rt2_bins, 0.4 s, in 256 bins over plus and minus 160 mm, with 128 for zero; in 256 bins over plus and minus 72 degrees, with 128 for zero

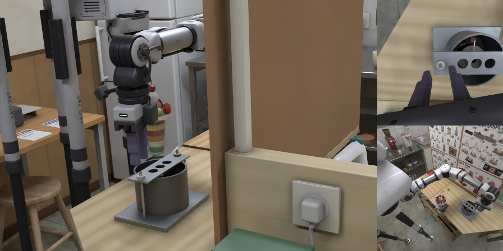R 527 -515 156, 0 0 -100, -9 100 0, 30. Base. Camera 1065 -1463 551, -39 87 -29, 92 39 -6

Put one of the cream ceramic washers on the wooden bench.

0 128 128 126 128 128 128 186 128 128 128
